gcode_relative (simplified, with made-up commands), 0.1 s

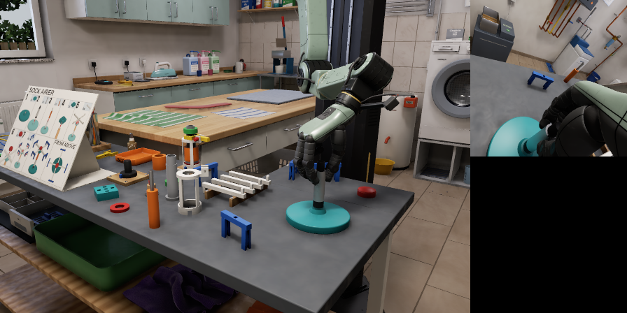R 340 395 112, 0 1 -100, 96 -28 0, 16, tips 19 38 148, 31 74 149, 8 73 149, -14 51 67. Base. Camera 906 1022 402, -46 -84 -28, -88 48 0

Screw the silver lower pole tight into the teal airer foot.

G91 G1 X0.8 Y-0.1 Z-0.1 A0.0 B0.0 C-9.1 S1.0
M100 (thumb) 1.7 -3.2 1.9
M100 (middle) 0.4 0.5 1.3
